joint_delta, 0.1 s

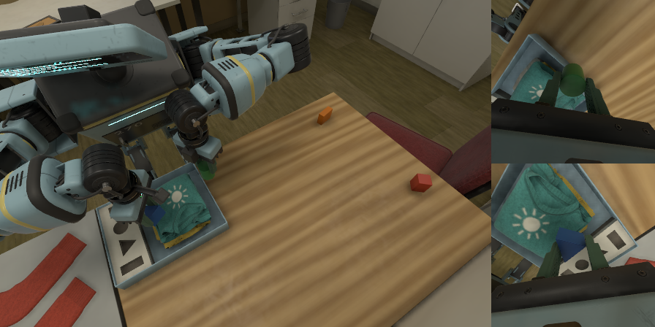R joints 138 28 -84 108 103 -97 23, 466 -83 892, 1 1 -100, 85 -53 0, 39. L joints 150 32 -95 119 111 -88 26, 415 99 894, 0 0 -100, 86 50 0, 38. Torso joints 254. Base. Camera 814 29 1456, -51 24 -83, 51 86 -6

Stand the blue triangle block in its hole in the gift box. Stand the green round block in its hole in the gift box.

R500500500500500500500490 L500500500500500500500490 B500471500
